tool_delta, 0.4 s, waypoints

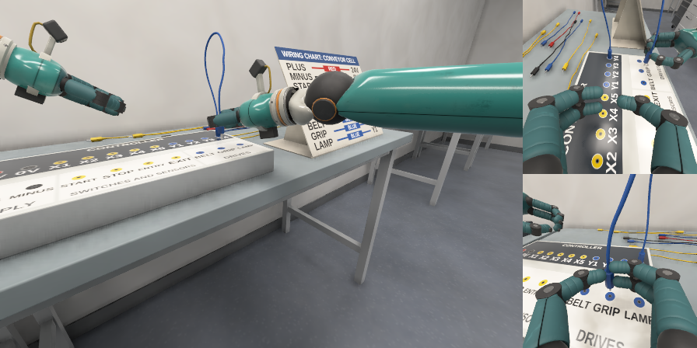R -86 77 465, -79 23 57, 58 0 81, 5, tips 0 -13 130, 12 7 130, -12 11 131. L -264 50 437, 64 51 58, 67 -1 -74, 17, tips 0 17 130, 12 -17 131, -12 -17 131. Base. Head 0 23. Camera 985, 0 39 92, 100 0 0

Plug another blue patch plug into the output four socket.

R497500499500500500495t500519486i500487491m500482489 L500500500500500500501t500500500i500500500m500500500 B500500500
